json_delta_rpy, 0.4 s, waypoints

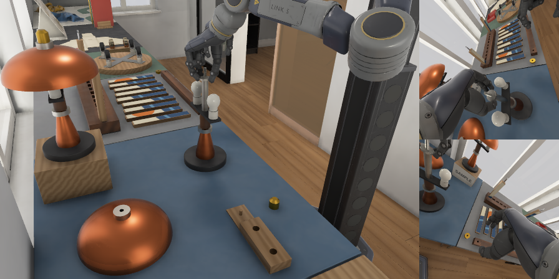R 365 -208 1032, 0 0 -100, 100 3 0, 55, tips 15 12 124, 24 81 125, 6 82 125, -10 40 66, -22 40 59. L 465 54 1047, 0 1 -100, -66 75 0, 23, tips 16 -28 124, 24 -66 125, 6 -66 125, -9 -40 58, -21 -40 53. Base. Camera 643 876 1348, -19 -84 -51, -97 22 0

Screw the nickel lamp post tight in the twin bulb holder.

{"right": {"position": {"x": -0.3, "y": -0.1, "z": 0.0}, "rotation": {"roll": -0.1, "pitch": 0.1, "yaw": 0.2}, "thumb": {"thumb_x": 0.1, "thumb_y": 0.0, "thumb_z": 0.0}, "index": {"index_x": 0.0, "index_y": 0.2, "index_z": 0.0}, "middle": {"middle_x": 0.0, "middle_y": 0.4, "middle_z": -0.1}, "ring": {"ring_x": 0.0, "ring_y": 0.1, "ring_z": -0.1}, "little": {"little_x": 0.6, "little_y": 0.1, "little_z": -0.5}}, "left": {"position": {"x": 0.6, "y": 0.4, "z": -0.5}, "rotation": {"roll": -0.2, "pitch": 0.1, "yaw": -43.3}, "grip": 0.09, "thumb": {"thumb_x": 0.5, "thumb_y": -8.9, "thumb_z": -2.4}, "index": {"index_x": -1.3, "index_y": 6.3, "index_z": -1.6}, "middle": {"middle_x": 0.0, "middle_y": 5.9, "middle_z": -2.0}, "ring": {"ring_x": -0.6, "ring_y": -1.6, "ring_z": -2.0}, "little": {"little_x": 0.3, "little_y": -0.4, "little_z": -0.3}}, "base": {"forward": 0.3, "left": 0.6, "turn_left": 0.1}}
